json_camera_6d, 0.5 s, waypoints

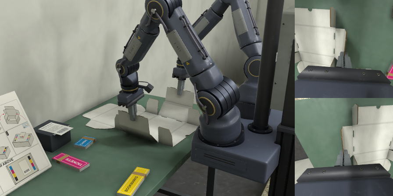R 157 -27 1781, -10 97 23, -56 13 -82, 2. L -56 77 1491, 8 89 46, -56 42 -71, 2. Base. Camera 1483, 1 -94 -34
{"right": {"position": [0.157, -0.027, 1.781], "rotation": [0.820, 0.208, -0.533, -0.563, 0.133, -0.815], "gripper": 0.002}, "left": {"position": [-0.056, 0.077, 1.491], "rotation": [0.822, 0.201, -0.533, -0.564, 0.419, -0.712], "gripper": 0.002}, "base": [0.000, 0.000, 0.000]}

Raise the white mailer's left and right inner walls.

{"right": {"position": [0.159, -0.027, 1.783], "rotation": [0.820, 0.204, -0.534, -0.564, 0.131, -0.816], "gripper": 0.042}, "left": {"position": [-0.058, 0.077, 1.489], "rotation": [0.825, 0.201, -0.528, -0.560, 0.424, -0.712], "gripper": 0.039}, "base": [0.000, 0.000, 0.000]}
